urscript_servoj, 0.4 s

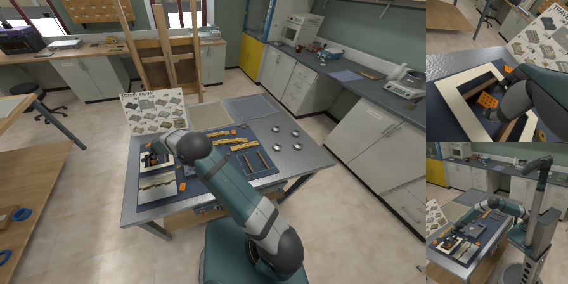R joints -49 57 77 9 13, 506 548 46, -9 10 -99, 78 63 0, 25, tips 15 19 124, 15 75 125, 7 44 74. Torso joints 690. Base. Head 1 49. Camera 18 175 779, 65 1 -76, 2 -100 0
servoj([-0.8552, 0.9938, 1.3363, 0.1580, 0.2235])
rq_move(188)
set_thumb([0.015, 0.019, 0.124])
set_index([0.015, 0.075, 0.125])
set_middle([0.007, 0.044, 0.074])
set_torso([0.690])
set_base([0.000, 0.000, 0.0000])
set_head([0.0192, 0.8587])

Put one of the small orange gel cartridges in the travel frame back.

servoj([-0.8593, 1.0220, 1.3258, 0.1343, 0.2159])
rq_move(187)
